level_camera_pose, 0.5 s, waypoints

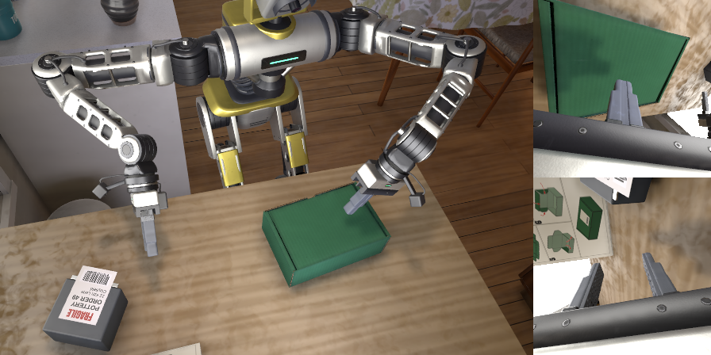R -195 840 424, 15 63 -76, -30 76 57, 54. L 237 816 523, -46 86 -20, -80 -50 -33, 0. Base. Camera 952, 5 81 59, 100 -6 0
R451710356515563424470576557054 L559704381454586480420450467000 B500500500

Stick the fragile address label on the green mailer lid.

R426714352486557419510582556054
